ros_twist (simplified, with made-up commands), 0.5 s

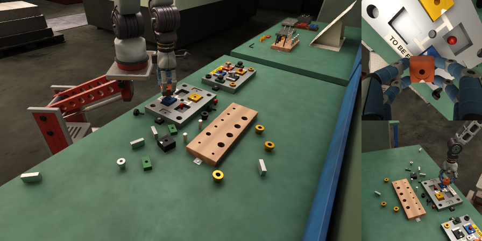R 484 -311 88, -1 1 -100, 29 -96 -1, 38, tips 19 -26 146, 18 28 146, -18 27 146, -18 -26 146. Base. Camera 553 -1070 503, -1 79 -61, 100 3 2

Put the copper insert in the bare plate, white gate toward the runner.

twist: {linear: {x: 0.104, y: 0.084, z: -0.029}, angular: {x: 0.00, y: -0.01, z: 1.16}}
gripper: {position: 0.022}
thumb: {thumb_x: 0.000, thumb_y: 0.000, thumb_z: 0.000}
index: {index_x: 0.000, index_y: 0.000, index_z: 0.000}
middle: {middle_x: 0.000, middle_y: 0.000, middle_z: 0.000}
ring: {ring_x: 0.000, ring_y: 0.000, ring_z: 0.000}
cmd_vel: {linear: {x: 0.000, y: 0.000}, angular: {z: 0.000}}
